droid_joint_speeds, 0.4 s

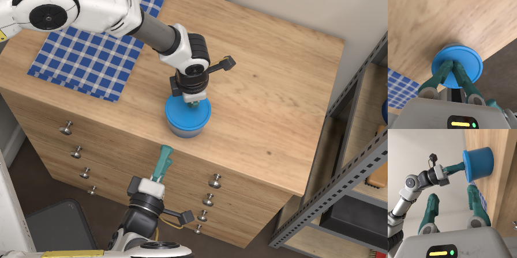R joints 26 84 18 112 -65 -80 68, 435 -42 118, 71 71 0, 0 0 -100, 55. L joints -10 66 3 74 -4 35 0, 554 70 84, 8 -3 -100, -24 -97 1, 0. Torso joints 819. Camera 275 -356 1078, 23 33 -91, 90 -43 7

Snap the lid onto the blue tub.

[0.00, 0.00, 0.00, -0.01, 0.01, 0.01, 0.02, 0.23, 0.00, 0.07, 0.00, -0.06, 0.00, -0.01, -0.01, 0.99, -0.002]
